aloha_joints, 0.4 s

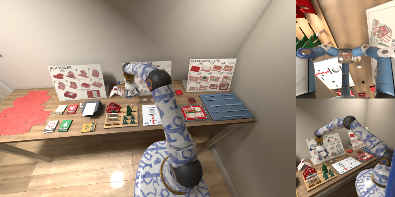R joints -14 48 15 69 -12 65 76, 595 221 107, 0 1 -100, 68 -73 -1, 33, tips 0 -25 132, 21 12 132, -21 12 132. Torso joints 506. Base. Head -5 49. Camera 18 144 727, 65 -6 -76, -9 -100 0
[-0.243, 0.839, 0.263, 1.202, -0.210, 1.126, 1.334, 0.23, 0.000, -0.025, 0.132, 0.021, 0.012, 0.132, -0.021, 0.012, 0.132, 0.506, 0.000, 0.000, 0.000, -0.086, 0.858]

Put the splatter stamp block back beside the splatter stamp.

[-0.351, 0.981, 0.242, 1.080, -0.223, 1.096, 1.407, 0.13, 0.000, -0.017, 0.128, 0.011, 0.006, 0.127, -0.012, 0.006, 0.128, 0.506, 0.000, 0.000, 0.000, -0.086, 0.858]
